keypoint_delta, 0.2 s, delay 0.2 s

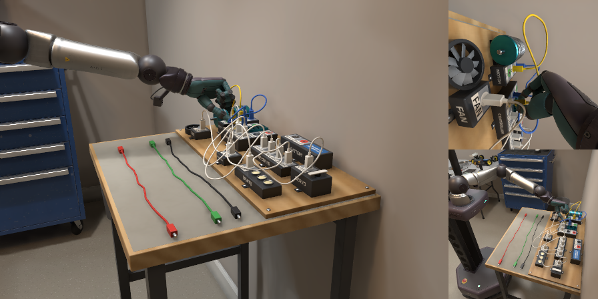R 11 298 1075, 63 65 -42, 66 -16 73, 0, tips 13 35 125, 16 57 127, 6 44 66, -10 42 59, -22 41 53. Base. Camera 1190, -1 34 94, 100 2 0

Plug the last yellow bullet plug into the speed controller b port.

R505490490492519520486520512t503510497i501489497m500500500r500500500l500500500 B500500500
